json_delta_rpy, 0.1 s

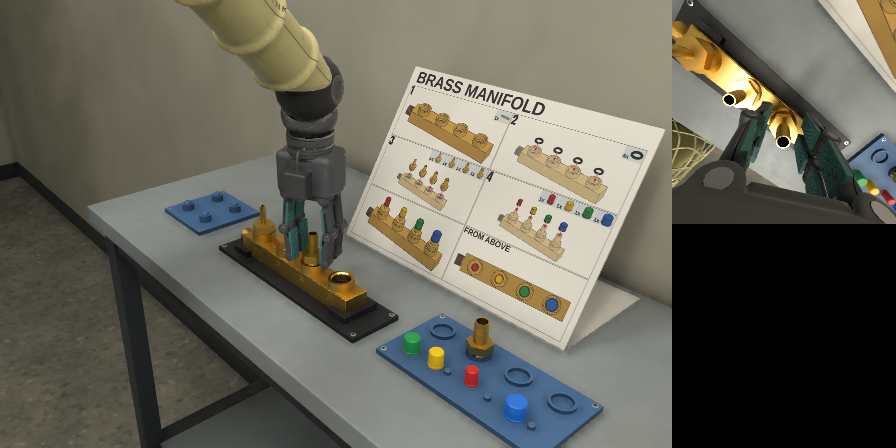R 674 -352 75, 2 0 -100, 38 -92 0, 41. Camera 125 -1006 537, 60 66 -45, 74 -67 0

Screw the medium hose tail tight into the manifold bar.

{"arm": {"rotation": {"roll": -0.3, "pitch": 0.0, "yaw": 12.0}}}
